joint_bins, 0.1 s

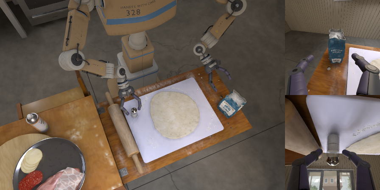R joints 72 34 -129 105 5 -62 26, 460 -212 71, 74 5 -67, -6 100 1, 53, tips 0 -35 146, 0 34 147. L joints 79 35 -129 103 -3 -79 -137, 528 307 154, 86 28 -43, 30 -95 -1, 104, tips 0 61 146, 0 -60 147. Torso joints 665. Camera 903 -367 1232, -40 19 -90, 38 92 2

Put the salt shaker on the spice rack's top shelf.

128 128 128 127 128 129 128 108 128 128 128 128 128 128 128 128 128 128 128 128 128 211 128 128 128 128 128 128 128
